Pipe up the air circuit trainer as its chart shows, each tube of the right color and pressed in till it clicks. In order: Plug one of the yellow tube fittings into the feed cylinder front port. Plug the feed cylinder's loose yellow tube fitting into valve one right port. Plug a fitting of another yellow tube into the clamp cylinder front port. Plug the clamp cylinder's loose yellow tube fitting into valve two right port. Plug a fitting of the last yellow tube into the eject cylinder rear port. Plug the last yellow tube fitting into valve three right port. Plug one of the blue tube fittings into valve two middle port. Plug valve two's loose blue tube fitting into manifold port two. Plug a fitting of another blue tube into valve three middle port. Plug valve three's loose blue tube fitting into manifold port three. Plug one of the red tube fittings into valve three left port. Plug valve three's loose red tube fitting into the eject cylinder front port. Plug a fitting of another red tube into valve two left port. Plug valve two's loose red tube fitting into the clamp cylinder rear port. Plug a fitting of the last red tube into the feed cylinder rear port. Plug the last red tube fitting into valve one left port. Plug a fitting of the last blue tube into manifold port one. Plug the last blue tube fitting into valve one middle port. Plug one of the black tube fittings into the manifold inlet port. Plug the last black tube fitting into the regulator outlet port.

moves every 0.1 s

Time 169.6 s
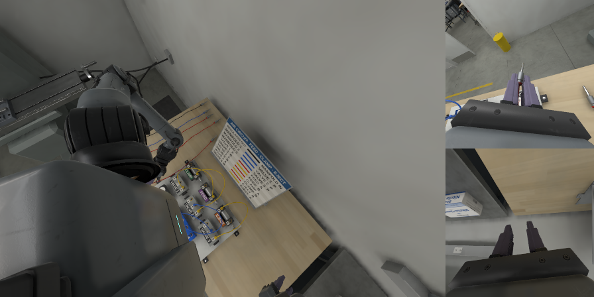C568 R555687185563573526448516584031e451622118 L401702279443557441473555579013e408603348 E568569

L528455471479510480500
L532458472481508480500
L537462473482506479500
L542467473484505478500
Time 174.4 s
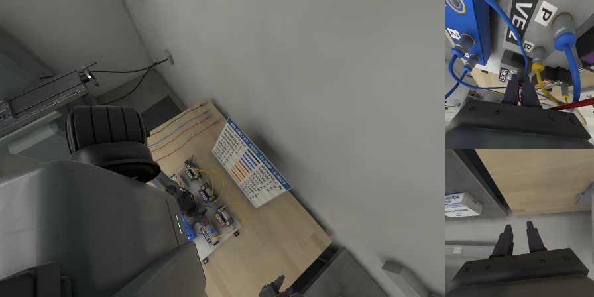C568 R555688185563573526448516584031e451622118 L474724235540580455569507572013e399629312 E568569

hold
L498514500502500503500
L498507500501500502500
L499500500500500501500
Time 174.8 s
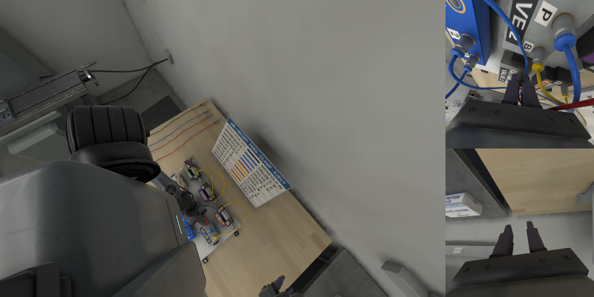C568 R555687185563573526448516584031e451622118 L474724235540580454569507572013e399629313 E568569

L499498500500500500500
hold
hold
hold
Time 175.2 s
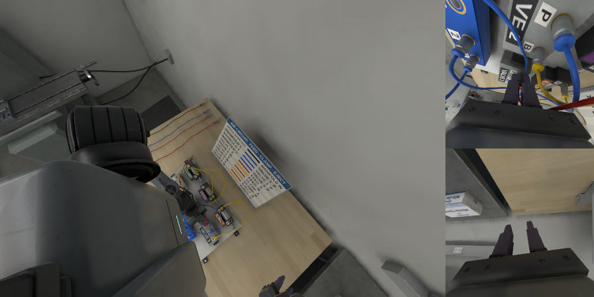C568 R555687185563573526448516584031e451622118 L474724235540580455569506572013e399629313 E568569

hold
hold
hold
L500498499499500500519
hold
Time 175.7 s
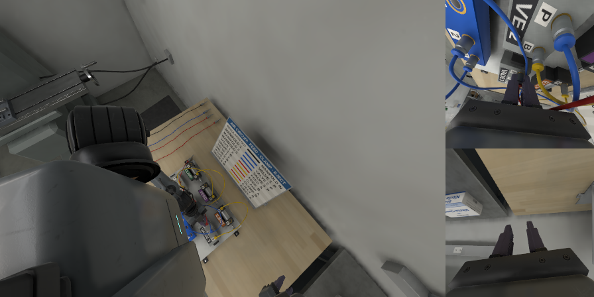C568 R555687185563573526448516584031e451622118 L474724235540580455569506572013e399629313 E568569

hold
hold
hold
L500501502
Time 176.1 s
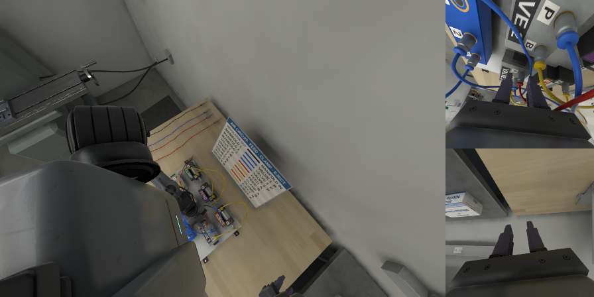C568 R555687185563573526448516584031e451622118 L474723235540580454569507572032e399629313 E568569

L499500502
L492487510
L483470520
L477461526
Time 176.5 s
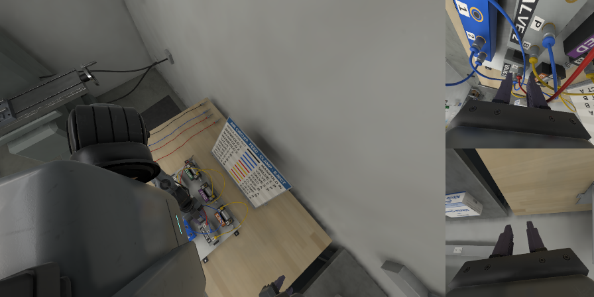C568 R555687185563573526448516584031e451622118 L469715241540580454569507572032e396623319 E568569

L478459525
L486466516e495471528
L494476507e500483517
L494486511503506497500
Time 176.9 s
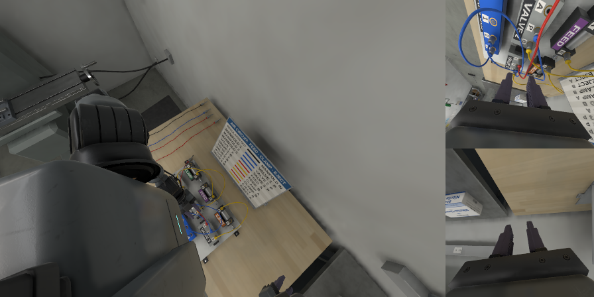C568 R555687184563573526448516584031e451622118 L463701247540580454570506571032e393610331 E568569

L487494526507514494500
L480498542511520493500
L476497551514524493500
L474497555517524494500
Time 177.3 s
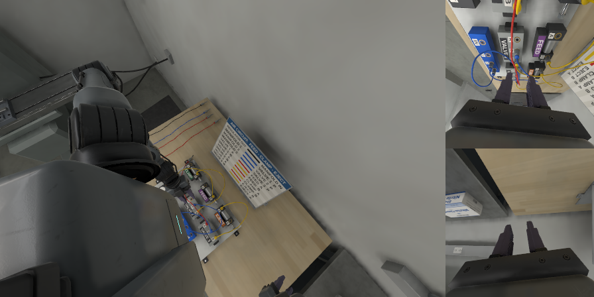C568 R555687185563573526448516584031e451622118 L455700266534584458588487545032e398597345 E568569

L473498557519523495500
L473501556521521495500
L473504557522520495500
L472511555525517493500
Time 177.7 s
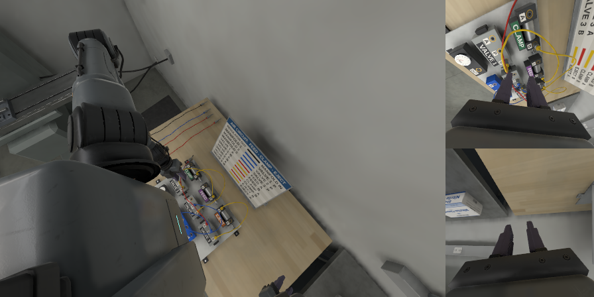C568 R555687185563573526448516584031e451622118 L443700291531592476595470508032e406580356 E568569

L473518554528515491500
L472526548529511489500
L474532545529508486500
L476532534527505486500
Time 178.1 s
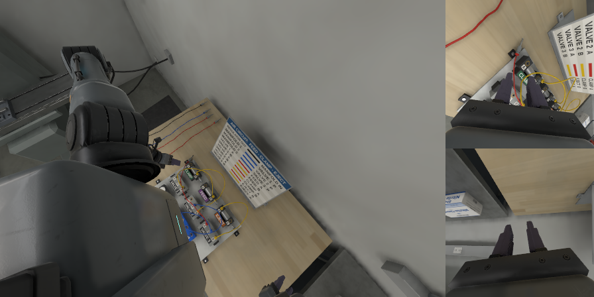C568 R555687185563573526448516584031e451622118 L432712313546588509587457477032e398586349 E568569

L481529524523502487500
L491524512514500492500
L502518503
L507511501501499499500
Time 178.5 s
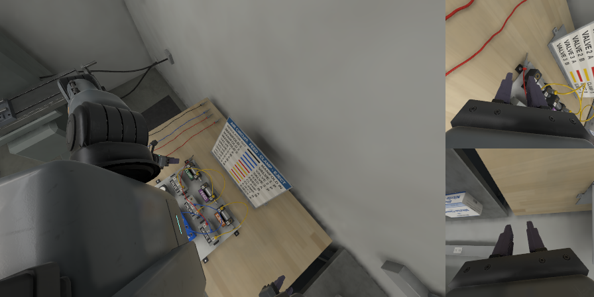C568 R555687185563573526448516584031e451622118 L429721318555580523582453468032e388598336 E568569

L505507499
hold
hold
hold
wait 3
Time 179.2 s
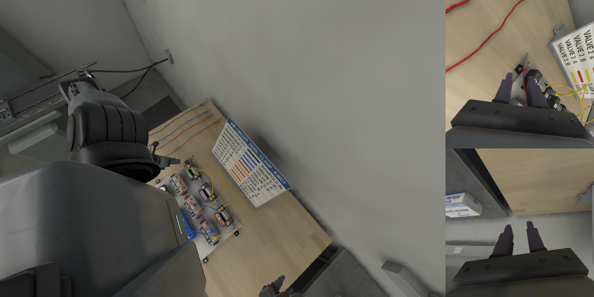C568 R555687185563573526448516584031e451622118 L430722317555580523582453469032e388600334 E568569

hold
L511505504507502503496
L521510510514504506500
L527512511516505507500
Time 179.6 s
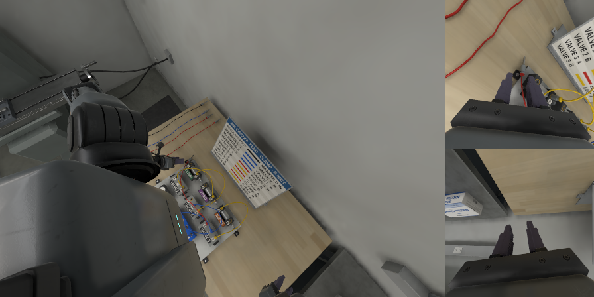C568 R555687185563573526448516584031e451622118 L436725320551580532583462459032e389604332 E568569

L523511511515505507500
L516515507510503504500
L510519502
L505516499
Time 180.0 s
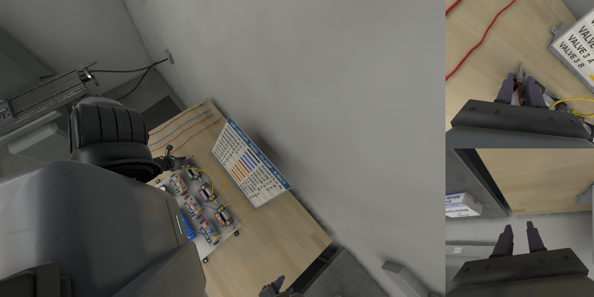C568 R555687184563573526448516584031e451622118 L443732322549578539583472452028e391612327 E568569

L502509499
L501504498
L501502498
L501502498500500500473
hold
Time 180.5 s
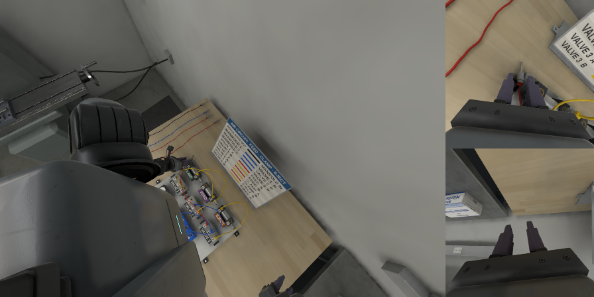C568 R555687185563573526448516584031e451622118 L443733322549578539583471452028e391614325 E568569

hold
hold
hold
hold
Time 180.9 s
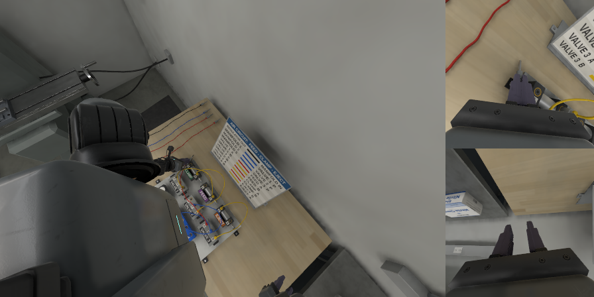C568 R555687185563573526448516584031e451622118 L443733321549578539583471453002e391614325 E568569

hold
hold
hold
hold
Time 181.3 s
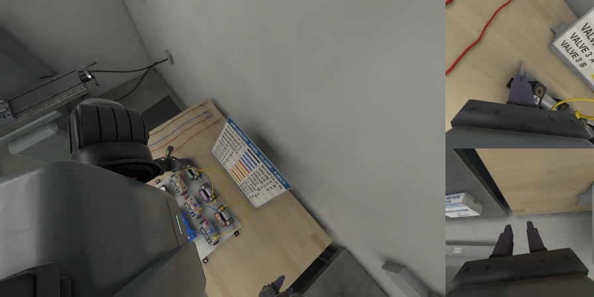C568 R555687185563573526448516584031e451622118 L443733322549577540583471452002e391614325 E568569

L499499500499500501525
L498497500
L496494500
L496492499
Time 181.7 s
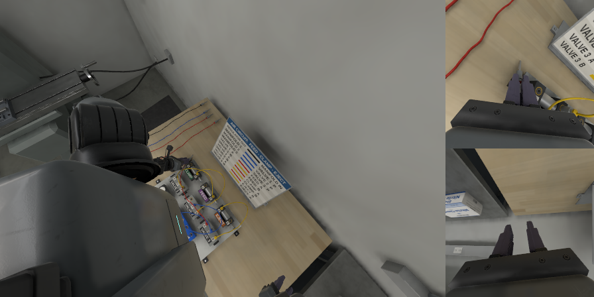C568 R555687185563573526448516584031e451622118 L442731321549578539583472453016e391613326 E568569

L497494498
hold
hold
hold
hold
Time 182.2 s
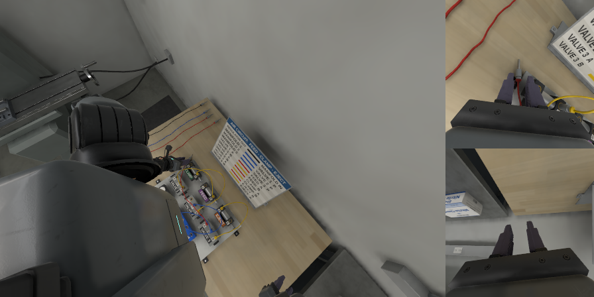C568 R555687185563573526448516584031e451622118 L441730321549578539583472453027e390612327 E568569

L502502503503499504500
L504504505506497507500
L505504506507496509500
L504505505506496509500
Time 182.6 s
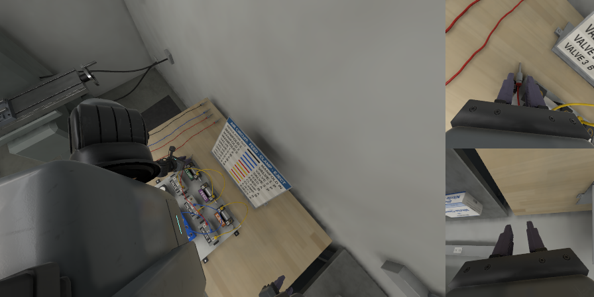C568 R555687185563573526448516584031e451622118 L443732323540579546587483454027e391614325 E568569

L504507505504497505500
L503509503
L502510502
L502510502501500501473
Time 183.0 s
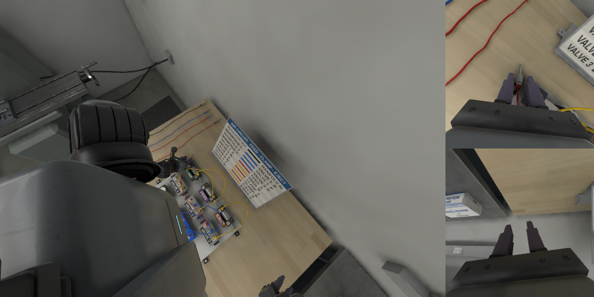C568 R555688185563573526448516584031e451622118 L444733324537579549589486456027e392616323 E568569

hold
hold
hold
hold
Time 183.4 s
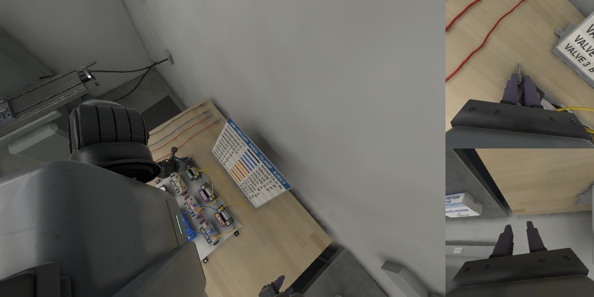C568 R555687185563573526448516584031e451622118 L445732323537579548589485456010e392616323 E568569

L497510505
hold
hold
hold
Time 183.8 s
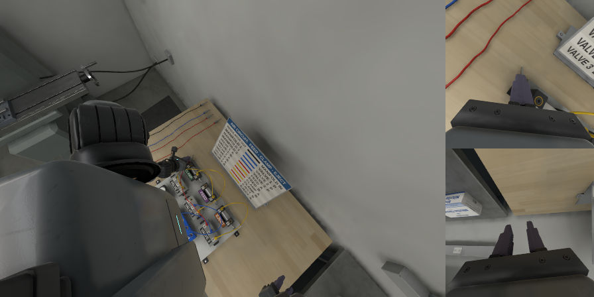C568 R555687185563573526448516584031e451622118 L444733325537578551589487456000e392617322 E568569

hold
L500501498499500501500
L500495500500501500514
L500493500499505498500
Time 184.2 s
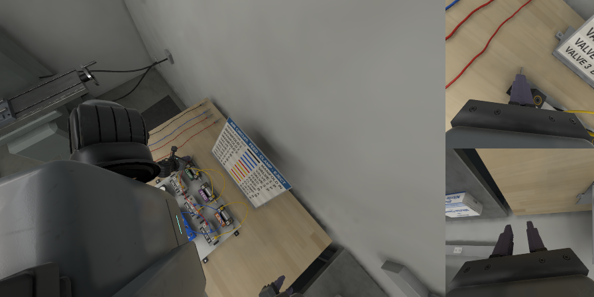C568 R555687184563573526448516584031e451622118 L444731325538578550588486454000e392616323 E568569

L499495500498509497500
L499498499498511497500
L499499497498512497523
L499499497498512497500
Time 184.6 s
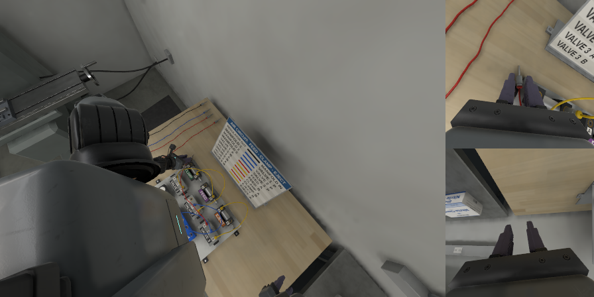C568 R555687185563573526448516584031e451622118 L444730324549577540578481441023e392612328 E568569

L499498498498511496500
L499498498497511496500
L499499498498510497500
L500500499499506498500
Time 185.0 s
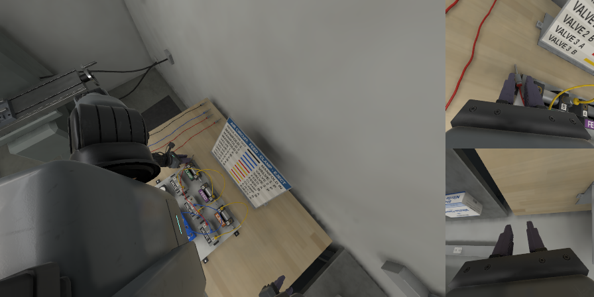C568 R555687185563573526448516584031e451622118 L444729323558576530568476430023e393609331 E568569

hold
L500500500500501500500
hold
hold
hold
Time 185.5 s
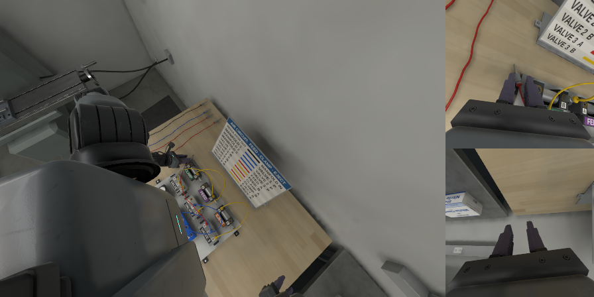C568 R555687185563573526448516584031e451622118 L444729323559575529566475430023e393609332 E568569

L504507502497501497500
L507513504495501495500
L506513503496501496500
L503510500
